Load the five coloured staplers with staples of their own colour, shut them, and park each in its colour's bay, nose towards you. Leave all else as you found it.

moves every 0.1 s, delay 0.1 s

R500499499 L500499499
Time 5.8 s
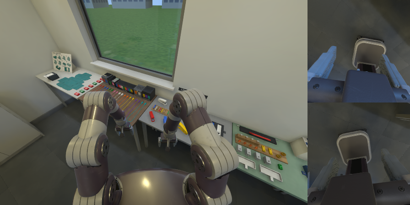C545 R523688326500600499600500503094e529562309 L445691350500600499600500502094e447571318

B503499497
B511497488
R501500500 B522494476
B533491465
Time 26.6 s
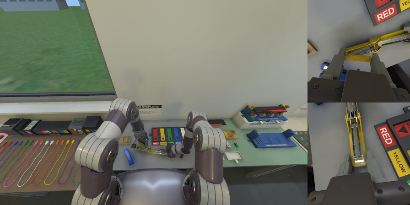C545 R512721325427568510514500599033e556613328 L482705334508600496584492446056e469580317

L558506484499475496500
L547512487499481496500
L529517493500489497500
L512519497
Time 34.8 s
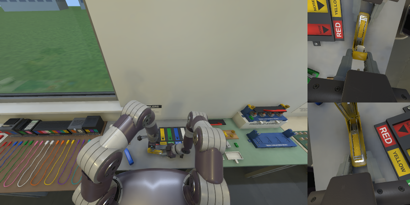C545 R513721325428568510514500599033e556613328 L500698327499600500486500401028e484574307

L525522496
L517522497
L512520498500500499490
L508517498500500499490
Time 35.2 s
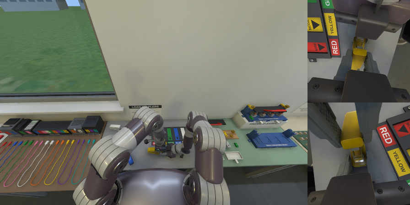C545 R513721325428568510514500599033e556613328 L509707326499600500486500401028e493583307

L506514498500500499490
L504511498
L503507499
hold
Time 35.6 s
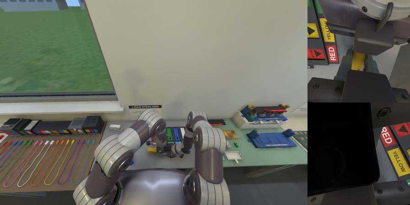C545 R512721325428568510514500599033e556613328 L511712326498600500486500401028e496589308

hold
hold
R499499499501500500513 L501501499500500497516
L501500499
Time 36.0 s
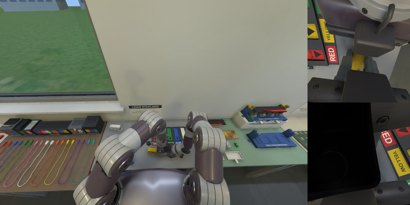C545 R513721325428568510514500599038e556613328 L511713326498600500486500401027e496589308

R499500499 L501499499
R499498499 L498494499
R495490500500500497500 L490484499
R490482501499500494500 L480474500500496500508
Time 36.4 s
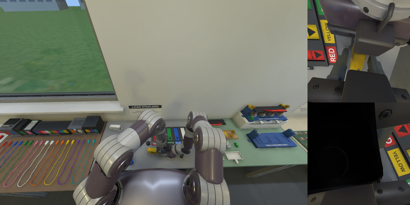C545 R512721324428568510514500599046e556612328 L511711326500600500486500401043e495589307

R488479500499500494500 L469473498500482500500
R490482499500500495500 L460480495500467500500
R494489499 L457489493500457500500
R498496500500500499460 L458496492499452500500
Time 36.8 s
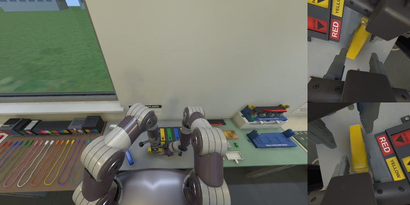C545 R509713325434574510514499599046e549602327 L498702325500600500518500402051e487578307

R500499500499500500460 L460499492499449500500
R500499500500500500470 L461500492500448500500
L461500491500449501500
L461499491500449500500
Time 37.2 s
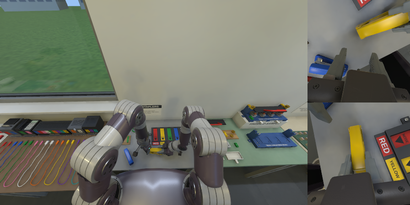C545 R509713325434574509514500599028e547600327 L481702322501600500579500439051e476575309

L461499491500449500500
R500496499 L460500491500449500500
R500485499 L457500490500450500500
R500473499500501500500 L456500490500453500500
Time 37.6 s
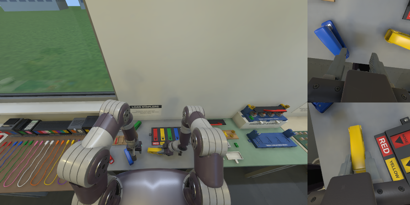C545 R509712325434575509514500599028e547600327 L465701319501600500600499507051e464574308

R501472501500510500500 L462500490500463500500
R502477504500522500500 L472501492500475501500
R505483507499533500500 L485501495500487501500
R509488508499540500500 Le496502494
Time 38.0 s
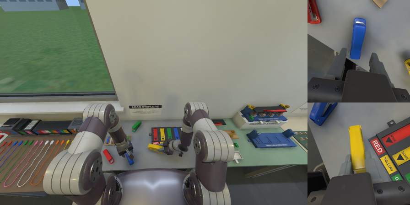C545 R510702327439575523535499594028e547590323 L452701316501600500585499552051e452574305

R512492508499543500500 L499500499
R514494508498544500500 Le500502493
R514495508498544500500 L500499499500500500500
R515496508498543500500 Le500501492
